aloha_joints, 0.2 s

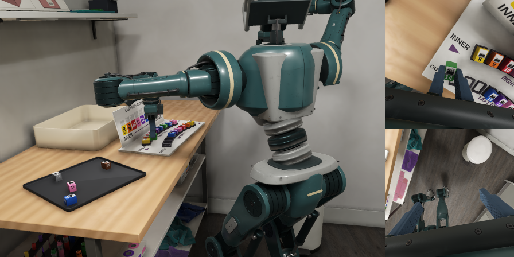R joints -21 137 33 99 -47 87 -150, 416 -296 1136, 0 0 -100, 0 -100 0, 110. L joints 84 77 -89 124 87 -88 113, 355 321 898, -1 0 -100, 91 -41 -1, 19. Torso joints 357. Base. Camera -886 775 1314, 85 -43 -29, -46 -89 -4
[1.465, 1.342, -1.548, 2.165, 1.512, -1.528, 1.972, 0.18, -0.361, 2.389, 0.580, 1.722, -0.819, 1.522, -2.620, 1.00, 0.357, 0.000, 0.000, 0.000]

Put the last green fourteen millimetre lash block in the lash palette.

[1.526, 1.115, -1.606, 2.064, 1.518, -1.517, 1.907, 0.14, -0.358, 2.392, 0.583, 1.712, -0.813, 1.533, -2.624, 1.00, 0.353, 0.000, 0.000, 0.000]
